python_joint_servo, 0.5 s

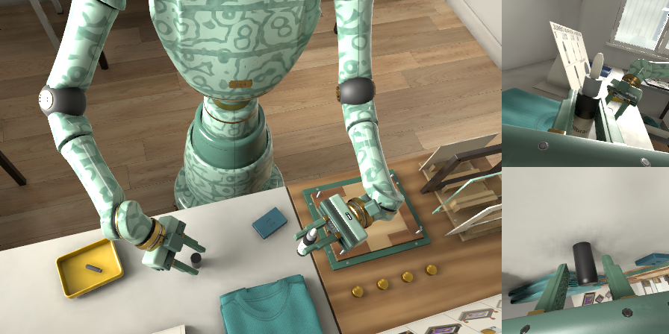R joints 40 34 -52 72 -107 55 107, 534 -152 34, 27 66 -70, -92 39 1, 45. L joints 30 8 -8 65 123 -78 112, 569 76 172, 35 -94 0, -94 -35 1, 24. Torso joints 376. Base. Camera 817 -126 945, -49 13 -86, 15 99 7
right.servo_j([0.694, 0.594, -0.904, 1.262, -1.871, 0.955, 1.860])
right.gripper.move(0.045)
left.servo_j([0.526, 0.144, -0.136, 1.132, 2.149, -1.367, 1.949])
left.gripper.move(0.024)
torso.move(0.376)
base.move(0.000, 0.000, 0.000)

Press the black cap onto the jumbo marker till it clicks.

right.servo_j([0.696, 0.562, -0.910, 1.224, -1.876, 0.940, 1.852])
left.servo_j([0.527, 0.144, -0.135, 1.131, 2.150, -1.368, 1.949])
left.gripper.move(0.000)
